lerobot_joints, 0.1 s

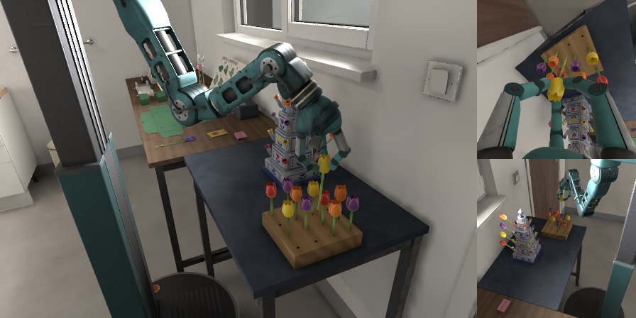R joints 47 21 102 5 -78 -164, 444 -322 269, 24 10 -96, -55 83 -5, 25, tips 0 -20 152, 19 11 153, -18 11 152. Torso joints 845. Base. Camera 138 -882 608, 18 87 -46, 97 -23 -7
{"j1.pos": 46.7, "j2.pos": 20.9, "j3.pos": 102.4, "j4.pos": 4.7, "j5.pos": -78.3, "j6.pos": -164.2, "grip.pos": 17, "thumb_x.pos": 0.0, "thumb_y.pos": -20.0, "thumb_z.pos": 152.5, "index_x.pos": 18.6, "index_y.pos": 10.7, "index_z.pos": 152.7, "middle_x.pos": -18.2, "middle_y.pos": 10.5, "middle_z.pos": 152.3, "t1.pos": 845.0, "forward.pos": 0.0, "left.pos": 0.0, "turn_left.pos": 0.0}

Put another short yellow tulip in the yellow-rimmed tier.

{"j1.pos": 41.8, "j2.pos": 26.6, "j3.pos": 101.7, "j4.pos": 4.4, "j5.pos": -87.8, "j6.pos": -163.9, "grip.pos": 7, "thumb_x.pos": 0.0, "thumb_y.pos": -16.9, "thumb_z.pos": 151.3, "index_x.pos": 14.5, "index_y.pos": 8.3, "index_z.pos": 150.6, "middle_x.pos": -15.8, "middle_y.pos": 9.1, "middle_z.pos": 151.4, "t1.pos": 845.0, "forward.pos": -0.1, "left.pos": 0.0, "turn_left.pos": 0.0}
